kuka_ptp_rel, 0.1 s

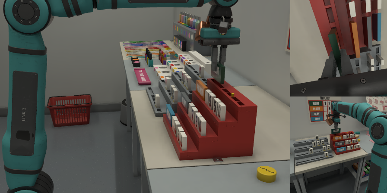R joints -19 2 88 0 89 -88, 645 206 196, 0 0 -100, -95 -30 0, 11. Camera 624 -823 432, -19 93 -31, 98 20 -1

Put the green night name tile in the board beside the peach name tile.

PTP_REL {A1 -0.08, A2 -0.04, A3 0.55, A4 0.00, A5 -0.51, A6 0.08}
GRIP(0.0)
